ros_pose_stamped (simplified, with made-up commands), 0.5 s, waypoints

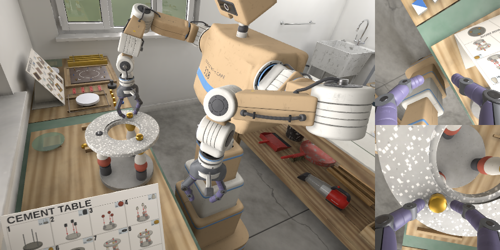R 418 -157 1065, 0 -1 -100, 98 20 0, 38, tips 0 -28 146, 0 27 146. L 332 380 1102, 0 -1 -100, 90 -43 1, 42, tips 0 29 146, 0 -29 146. Base. Camera 573 700 1634, -38 -72 -59, -91 41 8
right_pose: {position: {x: 0.4175, y: -0.1568, z: 1.0650}, orientation: {x: 0.633, y: 0.774, z: -0.003, w: 0.003}}
right_gripper: {position: 0.0384}
right_thumb: {thumb_x: 0.0000, thumb_y: -0.0277, thumb_z: 0.1456}
right_index: {index_x: 0.0000, index_y: 0.0274, index_z: 0.1463}
left_pose: {position: {x: 0.3320, y: 0.3798, z: 1.1019}, orientation: {x: 0.847, y: 0.532, z: 0.000, w: 0.004}}
left_gripper: {position: 0.0417}
left_thumb: {thumb_x: 0.0000, thumb_y: 0.0295, thumb_z: 0.1457}
left_index: {index_x: 0.0000, index_y: -0.0288, index_z: 0.1462}
base: {forward: 0.0000, left: 0.0000, turn_left: 0.000}

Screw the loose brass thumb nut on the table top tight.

right_pose: {position: {x: 0.4184, y: -0.1569, z: 1.0672}, orientation: {x: 0.451, y: 0.892, z: -0.004, w: 0.003}}
right_gripper: {position: 0.0392}
right_thumb: {thumb_x: 0.0000, thumb_y: -0.0275, thumb_z: 0.1456}
right_index: {index_x: 0.0000, index_y: 0.0279, index_z: 0.1462}
left_pose: {position: {x: 0.3318, y: 0.3799, z: 1.1020}, orientation: {x: 0.847, y: 0.532, z: 0.000, w: 0.003}}
left_gripper: {position: 0.0423}
left_thumb: {thumb_x: 0.0000, thumb_y: 0.0297, thumb_z: 0.1456}
left_index: {index_x: 0.0000, index_y: -0.0289, index_z: 0.1461}
